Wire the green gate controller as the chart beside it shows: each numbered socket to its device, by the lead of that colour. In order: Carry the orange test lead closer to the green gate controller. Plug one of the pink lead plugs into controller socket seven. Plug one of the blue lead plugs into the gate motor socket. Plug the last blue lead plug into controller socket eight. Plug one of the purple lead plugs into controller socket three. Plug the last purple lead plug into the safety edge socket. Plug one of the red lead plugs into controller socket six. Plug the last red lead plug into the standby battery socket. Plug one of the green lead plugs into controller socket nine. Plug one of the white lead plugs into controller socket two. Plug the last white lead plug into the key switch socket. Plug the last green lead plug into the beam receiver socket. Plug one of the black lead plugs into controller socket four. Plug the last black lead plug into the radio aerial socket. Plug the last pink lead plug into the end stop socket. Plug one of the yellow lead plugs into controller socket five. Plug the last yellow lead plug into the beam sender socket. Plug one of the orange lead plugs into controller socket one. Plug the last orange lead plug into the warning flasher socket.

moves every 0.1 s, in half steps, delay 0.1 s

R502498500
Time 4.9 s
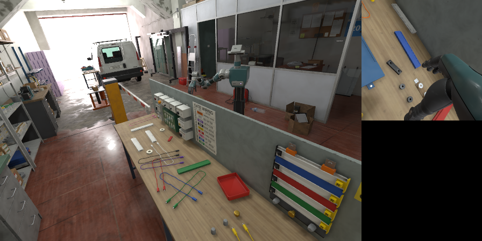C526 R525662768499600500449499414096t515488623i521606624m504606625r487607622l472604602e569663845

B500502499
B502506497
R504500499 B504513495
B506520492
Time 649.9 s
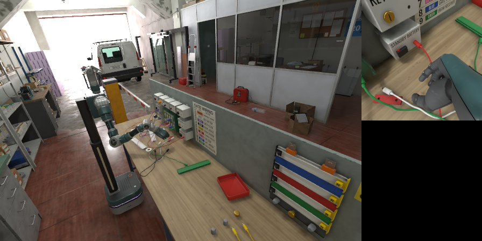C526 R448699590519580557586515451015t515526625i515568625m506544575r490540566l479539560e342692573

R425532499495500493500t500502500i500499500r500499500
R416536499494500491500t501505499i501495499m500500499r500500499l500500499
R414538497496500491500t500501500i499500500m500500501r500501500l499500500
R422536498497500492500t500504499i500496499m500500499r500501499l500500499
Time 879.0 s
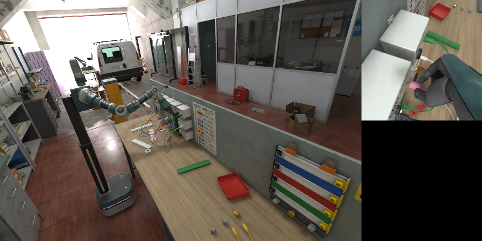C526 R465648612529588537546521414001t515536624i516560625m507545562r490543556l478542551e368629582

Rt503514495i502484494
Rt503516494i503483493
hold
R501498504504500501500t504516494i503483493
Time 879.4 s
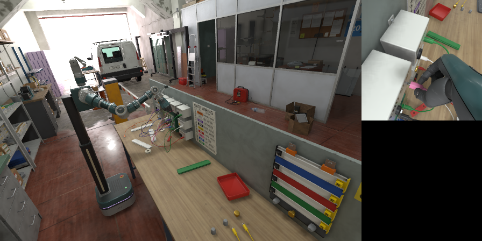C526 R465648612529588537546521414000t515537623i516559624m507545562r490543556l478542551e368629582

R502500502514500508500t501508497i501493498
R502500500516500509500t501510496i501492497
Rt499497502i499505503m499498512r500497510l501497509
Rt499498503i499503503
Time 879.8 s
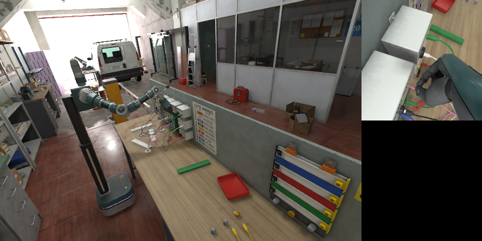C526 R466648613525586544545530416000t515543622i517553623m507545562r490543556l478542551e369628583

R496496501
Rt500502501i500497501l500500502
R496498501i501494500
Rt501507498i501493498l500500499
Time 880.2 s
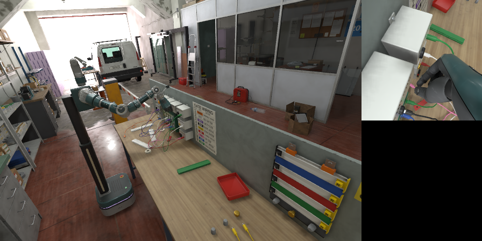C526 R466648613525586544545530416000t515541625i516555626m506543574r490540566l479539560e369628583

R491498497t501509497i502492496m500500499r500500499
R482498491499502494500t500504498i500498498
R466500482498502488500t500494499i499507499m501500500r500500501
R448504469497504482500t500487500i498510500m500500501r500500501l500500501
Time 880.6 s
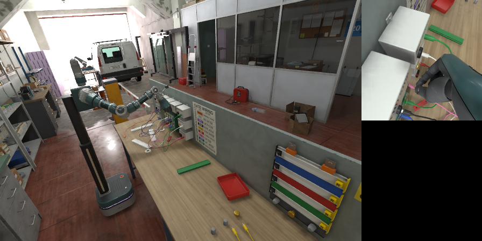C526 R464648612528586543545528415000t515542624i516554625m506543573r490540565l479539559e368629581

R432506459494506479500i499510500
R419518456492510477500
R415532458490514479500
R418550464489518484500e435522432
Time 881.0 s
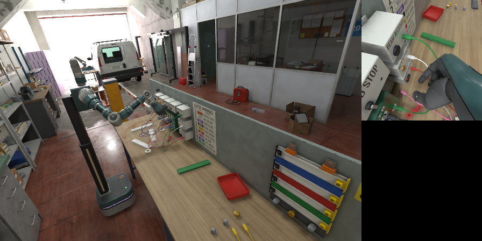C526 R451651603543582537544517412008t515530624i515564625m506544574r490540566l478539560e356637565

R425566469488522488500
R432578474489526494500
R439584478491524497500
R448588483498518498500e459528489
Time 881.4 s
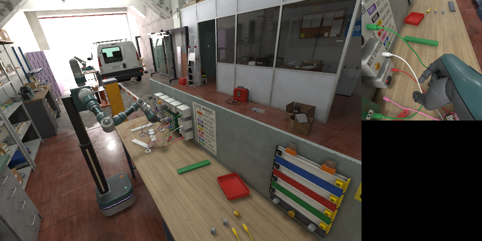C526 R436665596554581523530507405009t515530624i515564625m506544574r490540566l478539560e344642555

R455594486504510501500e457524485
R467598486513500504500e456518481
R476600488521492506500e456516479
R484594493524488508500e460510481
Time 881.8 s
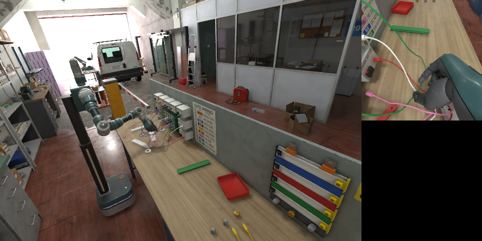C526 R429685593554580525525512404009t515530624i515564625m506544574r490540566l478539560e335648552

R489582496523488506500e467508486
R493560497519490505500
R494540499513492504500
R496516499
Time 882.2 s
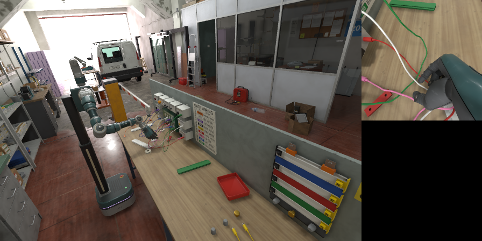C526 R427701592548578541532528409009t515530624i515564625m506544574r490540566l478539560e328650549

R496504499
R496498501
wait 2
R498500502t500501500
R502508510t500503500i500499500
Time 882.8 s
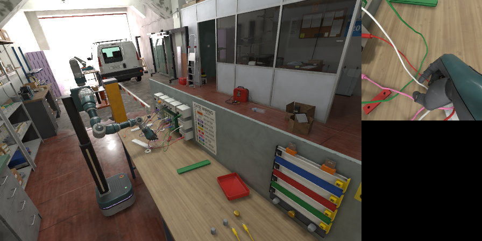C526 R427702592547577542533529410009t515530624i515564625m506544574r490540566l478539560e327650548

R507518519498502498500t501509498i501493498m500500498r500500499l501500498
R513528528495504497500t500502500i500499500m501500500r500499500l501500500
R516534534493504497500t500497501m500500501r500500501
R516538532495504497500t499495501m500500501r500500501
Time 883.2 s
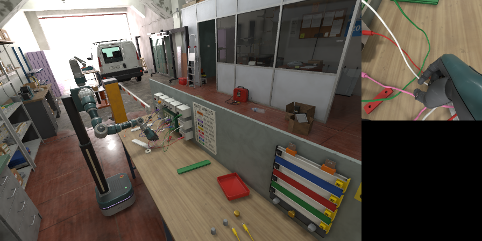C526 R429706595548578540532528409001t516535623i516560624m506544573r490540566l479539559e328654553

R515540526
R509536517498502498500t500499500
R506526509
R501514504
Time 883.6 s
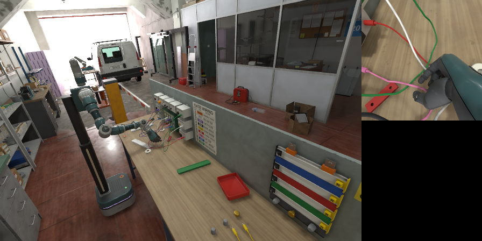C526 R432714601550578538530525408007t515531624i516563625m506544574r490540567l479539560e331659562

hold
R498498500
hold
hold
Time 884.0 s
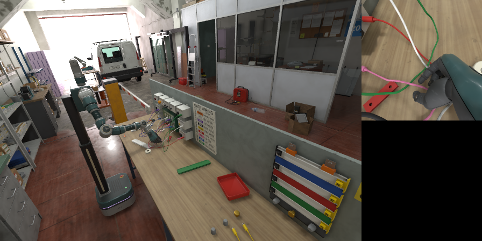C526 R433716601550578537530525408008t515530625i516563625m506544574r490540567l479539560e331660563

hold
R498496500
hold
hold
R498498500
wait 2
Rt500506500i500497501
hold
